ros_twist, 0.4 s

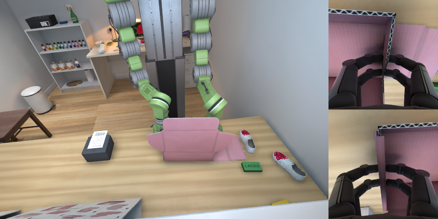R 487 -55 37, 11 -2 -99, 13 99 0, 8, tips 18 -13 127, 18 12 127, -18 12 127, -18 -12 128. L 511 168 23, 6 -1 -100, 9 100 0, 0, tips 19 9 130, 18 -6 130, -18 -7 130, -18 7 130. Base. Camera 983 -29 683, -77 -1 -64, 6 99 -9

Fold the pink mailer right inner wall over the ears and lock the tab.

right_twist: {linear: {x: 0.003, y: -0.003, z: 0.052}, angular: {x: -0.10, y: -1.17, z: -0.09}}
right_gripper: {position: 0.008}
right_thumb: {thumb_x: 0.000, thumb_y: 0.000, thumb_z: 0.000}
right_index: {index_x: 0.000, index_y: 0.000, index_z: 0.000}
right_middle: {middle_x: 0.000, middle_y: 0.000, middle_z: 0.000}
right_ring: {ring_x: 0.000, ring_y: 0.000, ring_z: 0.000}
left_twist: {linear: {x: 0.000, y: 0.000, z: 0.000}, angular: {x: 0.00, y: 0.00, z: 0.00}}
left_gripper: {position: 0.000}
left_thumb: {thumb_x: 0.000, thumb_y: 0.000, thumb_z: 0.000}
left_index: {index_x: 0.000, index_y: 0.000, index_z: 0.000}
left_middle: {middle_x: 0.000, middle_y: 0.000, middle_z: 0.000}
left_ring: {ring_x: 0.000, ring_y: 0.000, ring_z: 0.000}
cmd_vel: {linear: {x: 0.000, y: 0.000}, angular: {z: 0.000}}
